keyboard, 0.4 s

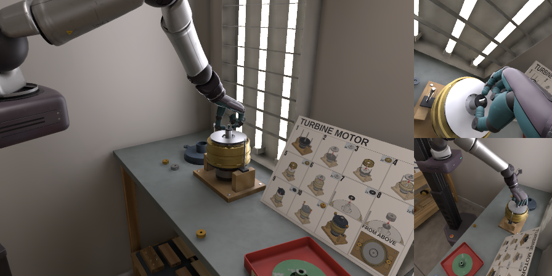R 78 373 1022, 0 100 1, 95 0 31, 15, tips 17 21 107, 18 58 108, 6 44 68, -10 42 61, -21 41 54. Base. Camera 572, 0 37 93, 100 1 0

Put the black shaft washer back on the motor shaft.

> r1 s1 thumb 0 -4 1 index -1 5 2
